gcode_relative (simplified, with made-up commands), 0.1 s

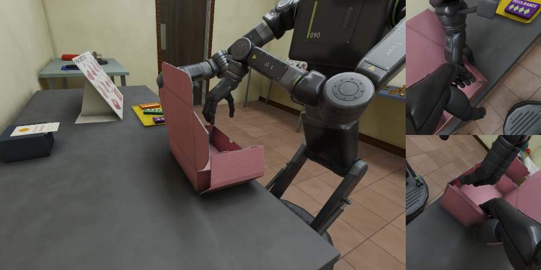R 488 -150 812, 0 0 -100, -12 99 0, 3, tips 16 48 122, 22 68 125, 3 65 123, -12 63 119, -27 67 109. L 375 -114 895, -23 7 -97, -93 28 24, 60, tips 15 -9 125, 21 -84 125, 4 -85 125, -12 -85 122, -27 -87 109. Base. Camera 767 445 1143, -45 -78 -43, -88 48 5

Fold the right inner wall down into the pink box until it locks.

T1 G91 G1 X-0.1 Y0.4 Z0.1 A0.0 B0.0 C0.0 S0.0
